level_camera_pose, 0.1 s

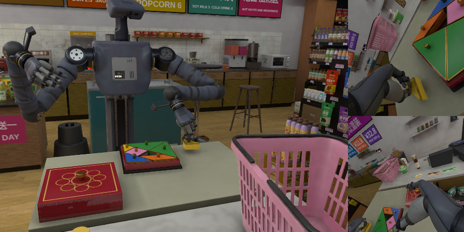R -400 139 1014, 84 50 20, 18 9 -98, 96, tips 15 -12 123, 23 106 124, 6 106 125, -10 40 66, -21 39 59. L 74 416 1206, 36 93 6, -24 3 97, 5, tips 15 -36 124, 24 -54 125, 6 -57 126, -10 -41 58, -21 -40 53. Base. Camera 482, 0 25 97, 100 -2 0
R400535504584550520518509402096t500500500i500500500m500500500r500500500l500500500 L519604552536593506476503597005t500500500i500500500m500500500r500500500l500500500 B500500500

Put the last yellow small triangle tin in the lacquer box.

Rr500499500 L518596551537593504482503598000t502485495i499505498m500507497r500499498l500499499
